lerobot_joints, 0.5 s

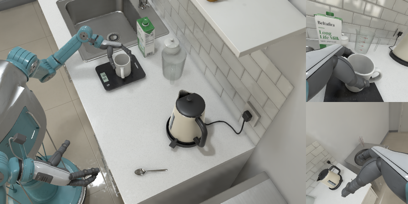R joints 93 29 -30 106 64 -99 108, 517 -99 1358, 23 83 -50, 91 -37 -20, 96, tips 15 -12 123, 21 106 124, 4 106 125. L joints -11 23 64 117 68 -74 33, 353 534 997, 61 -51 -60, -64 -76 0, 72, tips 15 -3 125, 21 -90 125, 4 -91 125. Torso joints 320. Camera 825 -370 2197, -18 52 -84, 94 33 0
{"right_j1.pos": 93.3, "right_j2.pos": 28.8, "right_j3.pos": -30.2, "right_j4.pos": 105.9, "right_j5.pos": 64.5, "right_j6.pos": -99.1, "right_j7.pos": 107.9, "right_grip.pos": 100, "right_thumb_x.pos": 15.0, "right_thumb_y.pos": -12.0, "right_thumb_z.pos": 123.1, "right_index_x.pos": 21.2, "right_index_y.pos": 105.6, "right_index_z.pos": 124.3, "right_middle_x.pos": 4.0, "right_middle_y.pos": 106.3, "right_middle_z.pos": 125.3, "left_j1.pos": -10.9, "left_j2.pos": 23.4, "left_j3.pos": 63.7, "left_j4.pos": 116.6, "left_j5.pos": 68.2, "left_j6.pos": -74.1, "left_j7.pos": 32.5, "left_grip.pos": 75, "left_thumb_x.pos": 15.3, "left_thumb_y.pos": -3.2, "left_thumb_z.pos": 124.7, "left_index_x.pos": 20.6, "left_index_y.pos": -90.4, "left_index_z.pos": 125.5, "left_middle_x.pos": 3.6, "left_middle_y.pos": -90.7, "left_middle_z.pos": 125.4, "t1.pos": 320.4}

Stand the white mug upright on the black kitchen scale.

{"right_j1.pos": 93.2, "right_j2.pos": 28.8, "right_j3.pos": -30.2, "right_j4.pos": 105.9, "right_j5.pos": 64.5, "right_j6.pos": -99.1, "right_j7.pos": 107.9, "right_grip.pos": 100, "right_thumb_x.pos": 15.0, "right_thumb_y.pos": -12.0, "right_thumb_z.pos": 123.1, "right_index_x.pos": 21.2, "right_index_y.pos": 105.6, "right_index_z.pos": 124.3, "right_middle_x.pos": 4.0, "right_middle_y.pos": 106.3, "right_middle_z.pos": 125.3, "left_j1.pos": -10.9, "left_j2.pos": 23.5, "left_j3.pos": 63.8, "left_j4.pos": 116.6, "left_j5.pos": 68.2, "left_j6.pos": -74.1, "left_j7.pos": 32.7, "left_grip.pos": 91, "left_thumb_x.pos": 14.9, "left_thumb_y.pos": 5.2, "left_thumb_z.pos": 124.6, "left_index_x.pos": 20.5, "left_index_y.pos": -98.8, "left_index_z.pos": 125.4, "left_middle_x.pos": 3.5, "left_middle_y.pos": -99.5, "left_middle_z.pos": 125.4, "t1.pos": 320.5}
